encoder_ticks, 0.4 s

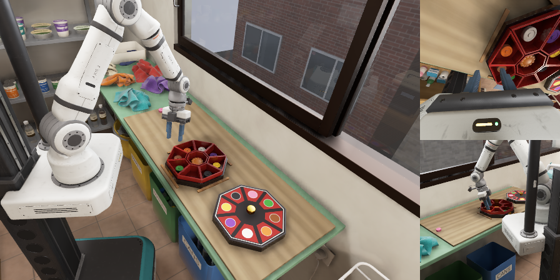R joints -40 30 121 -14 46 -7, 381 219 919, -9 -31 -95, 86 -50 8, 45. Torso joints 538. Base. Camera 397 -691 1601, 12 79 -61, 99 -10 6
1592,2391,3422,1885,2570,1964,45,538,0,0,2048

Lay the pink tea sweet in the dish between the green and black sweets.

1474,2428,3331,1971,2572,2287,45,538,0,0,2048
